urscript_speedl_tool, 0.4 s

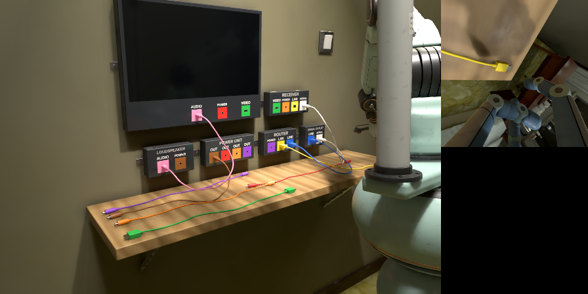R 685 296 1311, 54 78 32, 67 -63 40, 38, tips 0 28 102, 23 13 147, -23 13 147. Base. Camera 1171, 0 22 98, 100 1 0

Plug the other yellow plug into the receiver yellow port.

speedl(in_tool([0.002, -0.007, 0.017, 0.01, -0.03, 0.02]), a=5)
rq_move(187)
set_thumb([0.000, 0.000, 0.000])
set_index([0.000, 0.000, 0.000])
set_middle([0.000, 0.000, 0.000])
set_base([0.000, 0.000, 0.000])
